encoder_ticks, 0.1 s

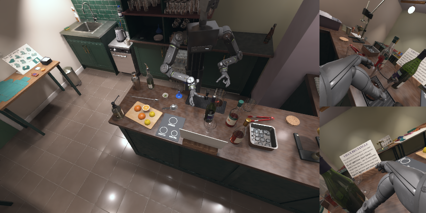R joints 39 31 -57 97 -18 -52 147, 646 -92 171, 70 62 -36, 67 -74 2, 81, tips 13 -22 96, 18 101 97, 4 102 98, -10 103 95, -24 99 77. L joints -5 37 -30 136 -22 -58 130, 461 139 172, 67 -63 -39, -67 -74 5, 76, tips 12 5 105, 20 -84 105, 6 -84 105, -9 -34 55, -18 -33 50. Torso joints 925. Base. Camera 1430 -316 1141, -61 -8 -79, 0 99 -10
2487,2402,1395,3149,1843,1458,3724,81,13,-22,96,18,101,97,4,102,98,-10,103,95,-24,99,77,1990,2467,1704,3594,1798,1386,3529,76,12,5,105,20,-84,105,6,-84,105,-9,-34,55,-18,-33,50,925,0,0,2048

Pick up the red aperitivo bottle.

2486,2402,1395,3150,1843,1457,3724,81,13,-23,96,18,102,96,4,102,97,-10,103,95,-23,99,77,2102,2534,1751,3501,1960,1469,3515,76,12,5,105,20,-84,105,6,-84,105,-9,-34,55,-17,-33,49,925,0,0,2048
